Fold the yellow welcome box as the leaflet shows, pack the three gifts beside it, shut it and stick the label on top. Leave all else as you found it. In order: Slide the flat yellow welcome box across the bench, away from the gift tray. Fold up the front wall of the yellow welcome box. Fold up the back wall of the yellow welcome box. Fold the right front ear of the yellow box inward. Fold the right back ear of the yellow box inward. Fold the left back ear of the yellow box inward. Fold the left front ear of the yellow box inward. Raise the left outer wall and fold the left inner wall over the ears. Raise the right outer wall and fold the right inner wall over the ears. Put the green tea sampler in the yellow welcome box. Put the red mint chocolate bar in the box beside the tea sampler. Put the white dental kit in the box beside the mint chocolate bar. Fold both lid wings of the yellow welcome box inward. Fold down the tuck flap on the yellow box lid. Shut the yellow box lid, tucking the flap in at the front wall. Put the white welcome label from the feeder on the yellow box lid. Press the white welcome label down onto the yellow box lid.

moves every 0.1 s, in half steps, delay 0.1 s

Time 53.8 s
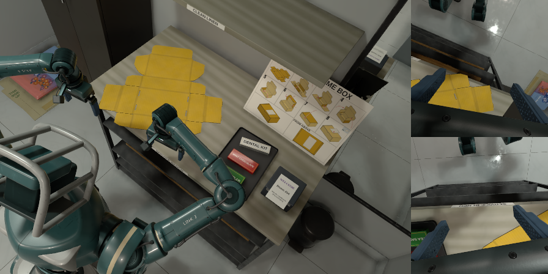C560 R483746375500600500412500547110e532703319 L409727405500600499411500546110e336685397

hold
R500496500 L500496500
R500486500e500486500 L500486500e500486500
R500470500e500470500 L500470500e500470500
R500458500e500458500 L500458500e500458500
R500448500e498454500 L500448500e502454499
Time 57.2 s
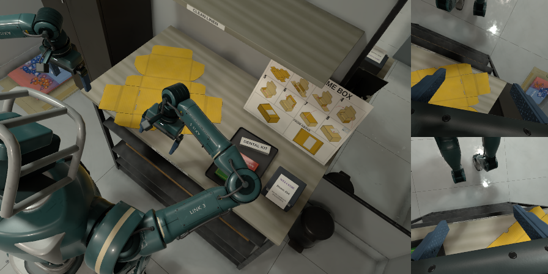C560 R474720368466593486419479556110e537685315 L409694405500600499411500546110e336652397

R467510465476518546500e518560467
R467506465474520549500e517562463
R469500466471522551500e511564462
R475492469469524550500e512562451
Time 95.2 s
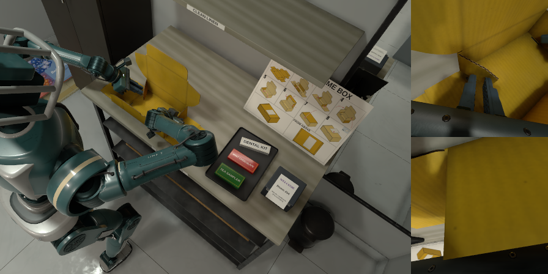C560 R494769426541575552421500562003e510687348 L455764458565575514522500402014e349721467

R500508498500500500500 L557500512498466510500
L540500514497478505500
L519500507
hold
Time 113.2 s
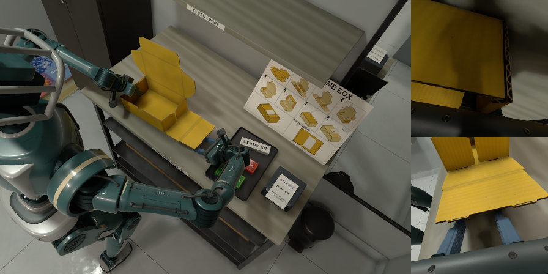C560 R513768399434553553562500578050e515706311 L448770460545581537421517559009e355715468

hold
R498500500
hold
hold
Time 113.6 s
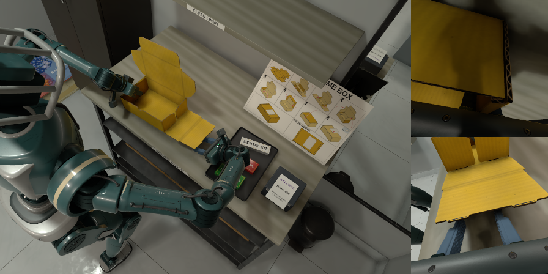C560 R513768399434553553562500578050e515706311 L448770460545581537421517559009e355715468

hold
R492478508502498499500 L500500500500500500500
R482460516507496498500e501480494 L500500500501500502500
R479460520516490494500e501484496 L500500500503500505500
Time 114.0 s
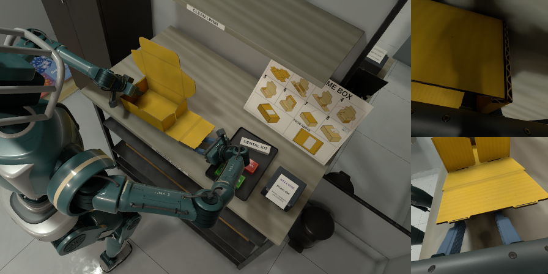C560 R512765400434553553562499579050e515704310 L448770460545581538421517559009e356715468

R481474518523484489500e499496498 L500500498506500508500
R486486515529478480500e500502502 L502500499508500508500
R489492512531476475500 L502500499508502508500
R491494512528474468500 L500502498506500510500
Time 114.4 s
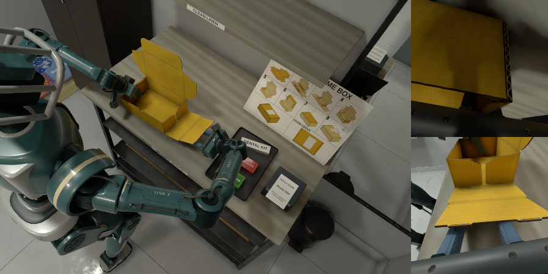C560 R508760403433551554551478584050e515704310 L449770459541581541420511559009e359715468

R493494513525472465500 L500502498506500510500
R493494513523472464500
R495492513521472464500 L500500500505500505500
R492490515519470464500
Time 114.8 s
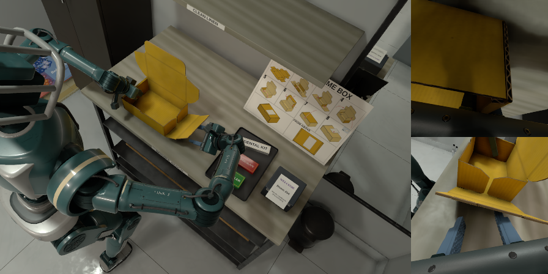C560 R507759405436557551525453585050e515703311 L449770459537582543420505560009e362714468

R491488518519470464500 L502500500503498503500
R489486520519470465500 L502500500503498505500
R488484524517468465500
R486482525517466465500e503480523
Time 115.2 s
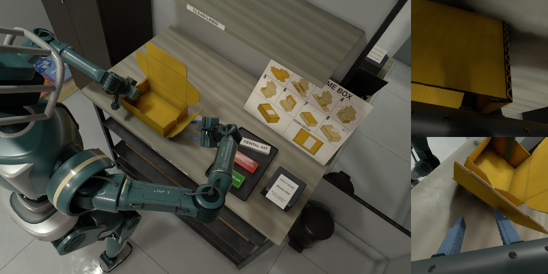C560 R505757409442567546493439579050e516700314 L449770459535582545420501561009e363714468

R481480528514466466500e503474530
R476482531514466466500e502478535 L500502502501498502500
R475484535512466466500
R475488537512470466500 L500500500
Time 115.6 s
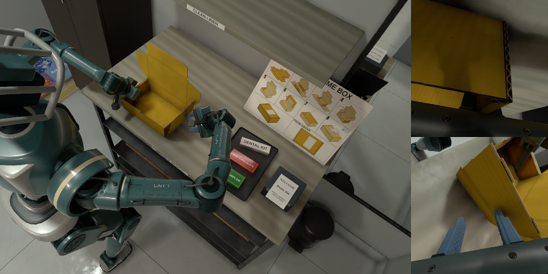C560 R501753415449576540459437566050e516696321 L449770459535582545420500560009e364714468

R473494535512478466500
R474502529512490466500
R478506523510500465500
R479510520509508465500
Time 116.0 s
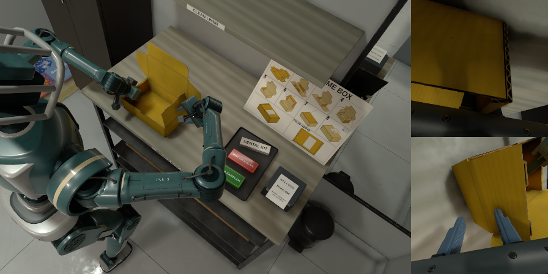C560 R496752422464584541436446555049e516692325 L449770459534582546420500560009e364714468

R479512518509512465500
R482516514509512465500
R485518511509512465500
R488522507506512466500
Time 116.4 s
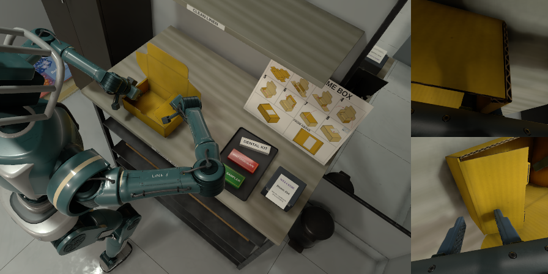C560 R492755425490587549428460557050e515686328 L449770459534582546420499560009e364714468

R490526506506510466500
R492530506505508464500
R493534504501508463500e489506555
R495538503494506464500
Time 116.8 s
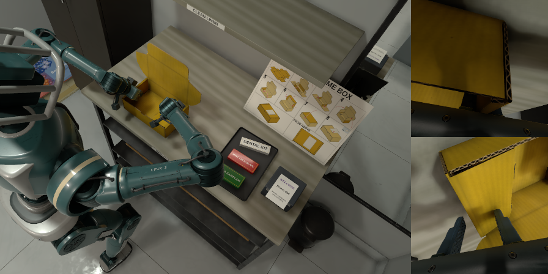C560 R490760426516584552423477560050e514686337 L449770459534582546420500560009e364714468

R498538501489504469500
R502528500491502479500
hold
hold
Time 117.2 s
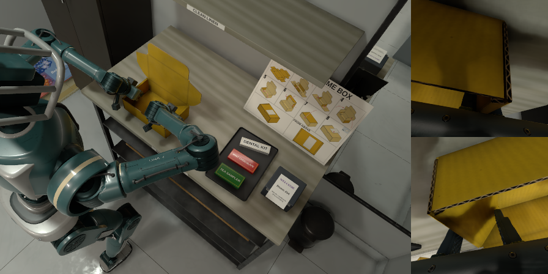C560 R489765427532581548422494562050e511688345 L449770459534582546420500560009e364714468

hold
R515510497495500497464
R526516494494500492500
R524512495494502492500
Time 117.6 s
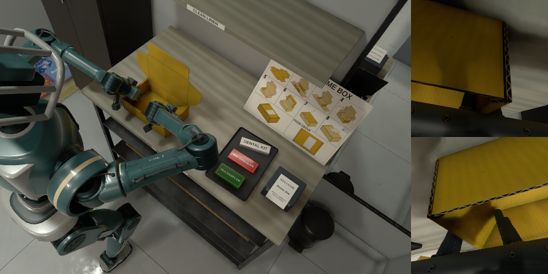C560 R491767427533582547422497562045e511688345 L449770459534582546420500560009e364714468

R515504497
R509496498
R507494498
R507494498
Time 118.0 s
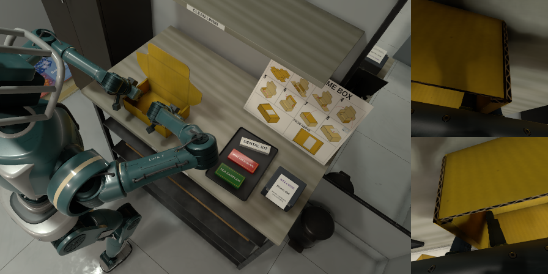C560 R493767426534582546422498562020e511688345 L449770459534582546420500559009e364714468

R504494499
R504502499
R504514499497502497495
R504528499
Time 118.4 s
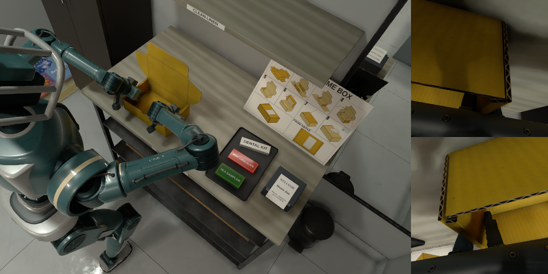C560 R493767426535582546422498562018e511688345 L449770459534582546420501559009e364714468

R505534497
R505534497497502497500
hold
R503524495
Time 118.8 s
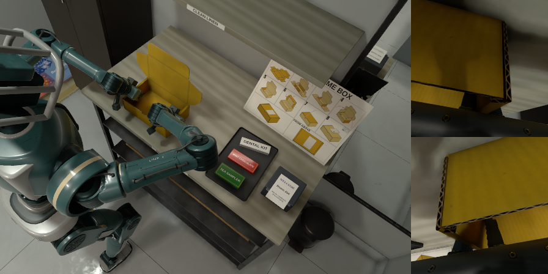C560 R493769427535581547421498561019e511690345 L449770459534582546419500559009e365714468

hold
hold
hold
R503516495496502499490
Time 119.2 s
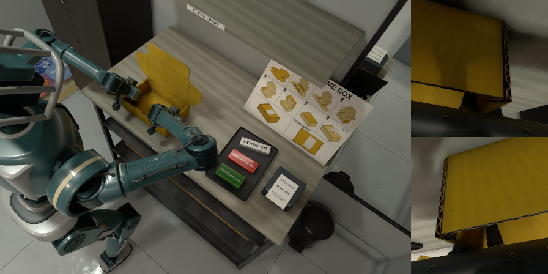C560 R493769427535581547421498561018e511690345 L449770459534582546419500559009e365714468

R503512495
R503510497496502499492
R500506498496502499494
R500506498496502499494
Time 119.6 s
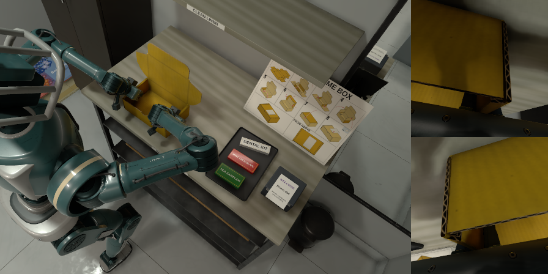C560 R494769426535581547421499561012e512690345 L449770459534582546419500559009e364714468

R500506500496502499495
R500504502498504500495
R500504502498504500495
hold
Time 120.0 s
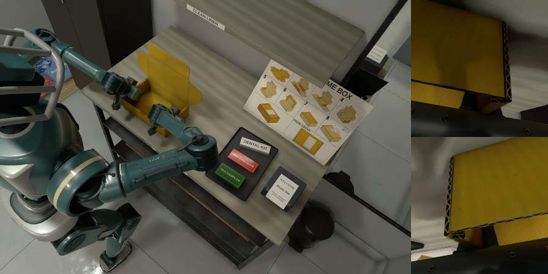C560 R494770426535582546421500561009e511689345 L449770459534582546420500560009e364714468

hold
R500512500498504500509
R500520500
R500526500
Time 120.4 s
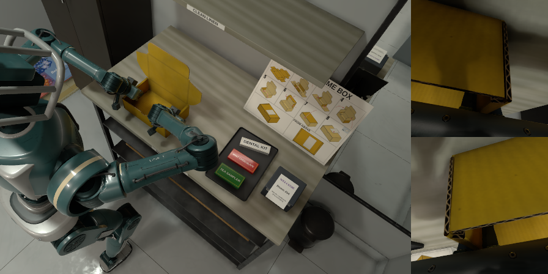C560 R494770426535582545421500562011e511690346 L449770459534582546420500559009e364714468

R500526500500502500509
hold
R501520502
R501510502
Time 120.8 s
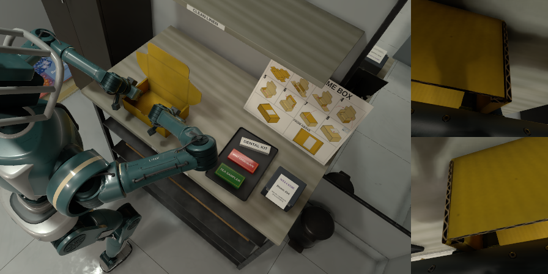C560 R494771426534583544421499562011e511690346 L449770459534582546419500559009e364714468

R501500502
R501498502
hold
hold
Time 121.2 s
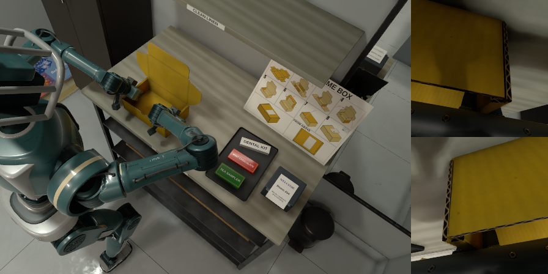C560 R494770426535582545421499562011e511690345 L449770459534582546420500559009e364714468

hold
R498496500500502498540 L499494496500502498527
R493488494 L494484490
R487472486 L488466481
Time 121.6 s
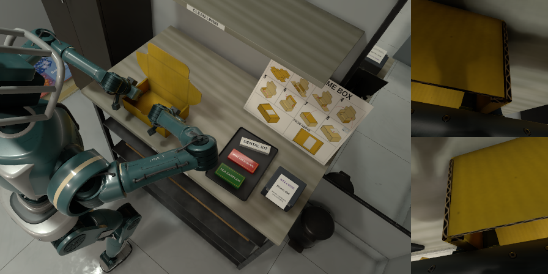C560 R494770425535582545422500562019e511689345 L449769459534582546420500560013e364714468

R480458479 L481454475
R476446472e503462480 L477442468500498500500
R476440465 L473436467498496501500
R483442459499508504500 L473436477492490500500
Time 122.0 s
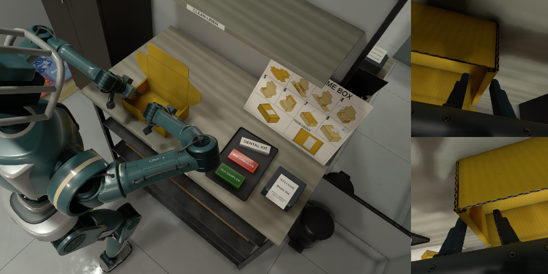C560 R489760420536582545422500562051e512682341 L444759453534582546420500560036e363709469

R497454454500518508500 L475444492484482500500
R520470445499532514500 L479450511471468499500
R538486435498544518500 L483460529463456499500
R554498429499554522500 L484462539457448498500
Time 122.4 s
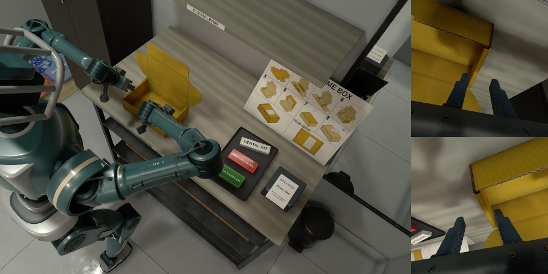C560 R491752410537585538434495575051e514680330 L439747452528588538411509544036e360705470

R562504424498558524500 L486464542455446499500
R564506423498562526500e505508419 L488462542453446499500
R564504423498562526500e499506421 L488462542453446499500
R562504424498562526500 L488462540453446497500
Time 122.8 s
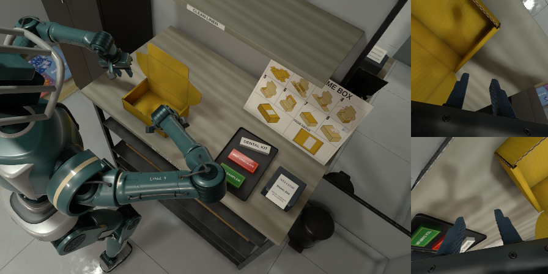C560 R503752394534592522472487595051e515682314 L437739461518597516402518503036e356703471

R562506423498562526500 L488462540453446497500
R562504424498562526500 L490460541455446497500
R559506426498562526500 L491460539455446499500
R559506426498562526500 L492458541453446499500
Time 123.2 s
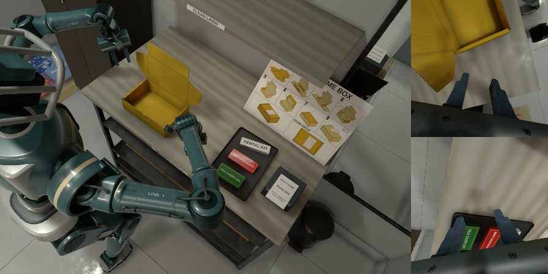C560 R516753378522597508519488597051e513686299 L434731469519598490410513459036e353702471

R559504426498562526500 L492460539457450498500
R559502426498562526500 L496476526474468498500
R554502431498558524500e486508464 L500492508490488500500
R533504457499536514500
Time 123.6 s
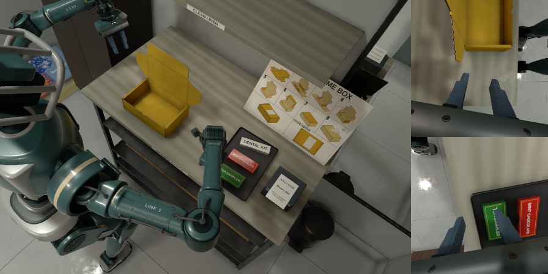C560 R528754363504600501561497579051e510689289 L433724475525593472425500433036e353701471

R514502485499514504500
L498502501
hold
hold
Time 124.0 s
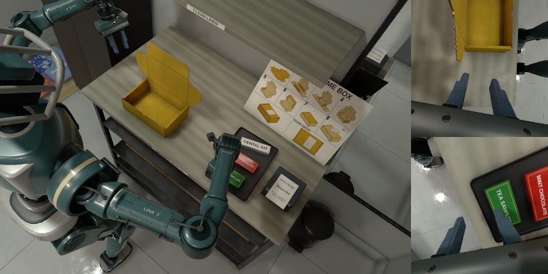C560 R532754359500600500570500571051e509689288 L433724475525593472425500433036e353701471

hold
B500498502
B499493508
R500500500 B498485516
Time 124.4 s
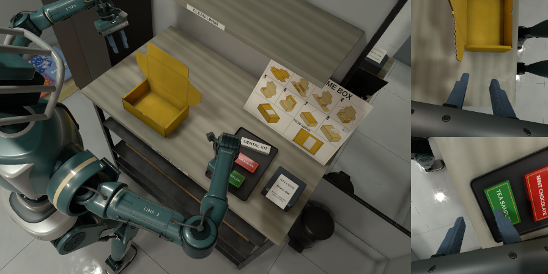C560 R532754360500600500569500572051e511689288 L433724475525593472426500433036e352701470

B497477524
B496471529
B496468532
B496467533
